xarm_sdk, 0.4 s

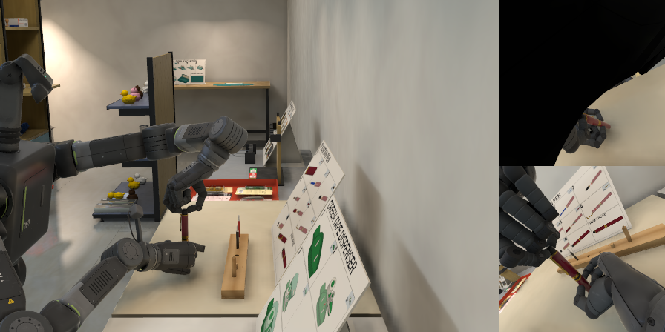R 472 25 50, 5 95 -29, 100 -7 -3, 2, tips 18 34 106, 19 58 107, 7 45 63, -10 43 56, -22 41 51. L 472 9 140, -2 -2 -100, 98 20 -2, 2, tips 18 -34 106, 18 -58 108, 6 -45 63, -10 -42 56, -22 -41 51. Base. Camera 672 -1421 582, -3 98 -22, 100 3 -1
right.set_servo_cartesian([471.5, 25.4, 50.2, -173.9, -72.9, 80.4])
right.set_gripper_position(20)
right.move_thumb(17.6, 34.1, 105.9)
right.move_index(18.6, 58.1, 106.6)
right.move_middle(6.5, 44.6, 62.8)
right.move_ring(-10.2, 43.1, 56.0)
right.move_little(-22.2, 41.5, 51.0)
left.set_servo_cartesian([471.9, 8.6, 140.4, -178.8, 0.6, 101.6])
left.set_gripper_position(21)
left.move_thumb(18.3, -34.0, 105.8)
left.move_index(18.3, -58.1, 107.8)
left.move_middle(6.5, -44.6, 63.2)
left.move_ring(-10.1, -42.3, 56.1)
left.move_little(-21.7, -41.4, 50.9)
base.move(0.0, 0.0, 0.0)

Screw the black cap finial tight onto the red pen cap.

right.set_servo_cartesian([471.3, 26.4, 46.6, -172.9, -72.6, 79.4])
right.set_gripper_position(0)
right.move_thumb(19.2, 54.0, 95.0)
right.move_index(22.5, 39.1, 93.6)
right.move_middle(6.5, 44.7, 62.7)
right.move_ring(-10.8, 42.5, 56.4)
right.move_little(-21.4, 41.0, 51.4)
left.set_servo_cartesian([472.4, 9.5, 140.6, -179.1, -0.2, 102.5])
left.set_gripper_position(63)
left.move_thumb(18.3, -30.3, 106.9)
left.move_index(18.2, -61.3, 107.9)
left.move_middle(6.5, -44.6, 63.1)
left.move_ring(-10.6, -41.8, 56.7)
left.move_little(-21.3, -41.4, 50.9)
base.move(0.0, 0.1, 0.0)
